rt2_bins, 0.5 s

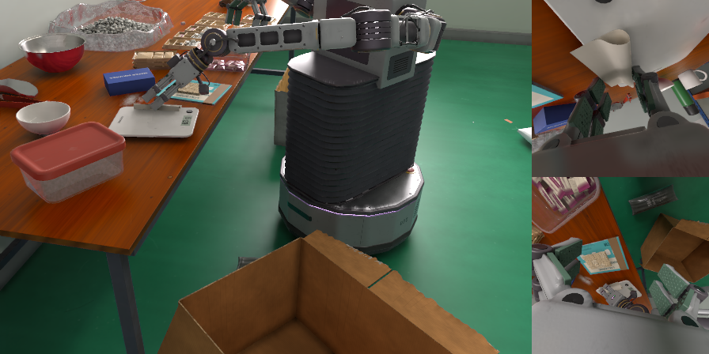R 505 -61 917, 30 0 -95, 0 100 0, 112. L 828 -47 788, 65 -40 -64, 64 75 17, 46. Camera 1419 1136 1359, -54 -64 -54, -77 64 1

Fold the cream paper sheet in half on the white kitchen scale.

0 128 128 128 128 128 128 0 127 127 135 128 128 128 158
